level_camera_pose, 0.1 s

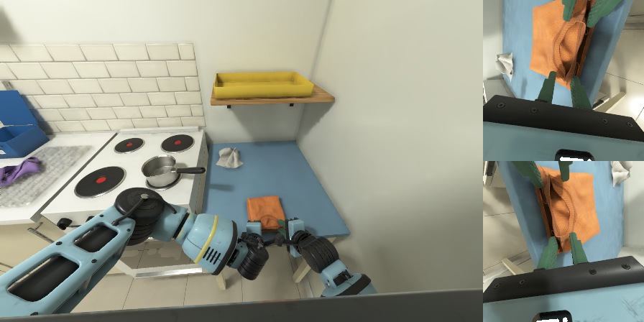R 158 615 325, -28 63 72, -7 -76 64, 23. L 59 613 319, 15 64 76, 5 76 -65, 28. Base. Head -3 40. Camera 1448, 0 64 76, 100 0 0
R540654331472563572493424564023 L515653330515564576505576435028 B500500500 E500500

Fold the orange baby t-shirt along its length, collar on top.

R540653332472563573493423564023 L515653331515564576505576435028
